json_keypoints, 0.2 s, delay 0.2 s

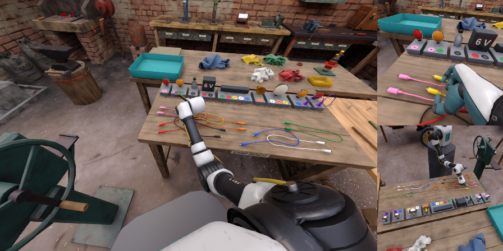R 644 -230 836, 32 41 -85, 78 -63 -1, 21, tips 16 22 107, 17 72 108, 7 43 74, -10 40 66, -21 39 59. Base. Camera 100 -35 1391, 57 -27 -77, -39 -92 3
{"arm": {"points": [604.8, -279.1, 938.3, 627.9, -217.2, 836.1, 659.5, -242.8, 835.8], "thumb": [16.4, 21.9, 106.8], "index": [16.7, 71.7, 107.5], "middle": [6.6, 43.3, 73.8], "ring": [-9.8, 40.0, 65.8], "little": [-21.2, 39.3, 59.4]}, "base": [0.0, 0.0, 0.000]}

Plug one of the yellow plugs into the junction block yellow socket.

{"arm": {"points": [614.9, -267.1, 903.7, 640.2, -207.7, 801.0, 668.1, -230.7, 800.9], "thumb": [16.8, 24.7, 106.3], "index": [17.7, 66.8, 107.5], "middle": [5.8, 43.6, 73.0], "ring": [-9.9, 39.9, 65.8], "little": [-20.8, 39.0, 59.1]}, "base": [-0.1, 0.0, 0.000]}
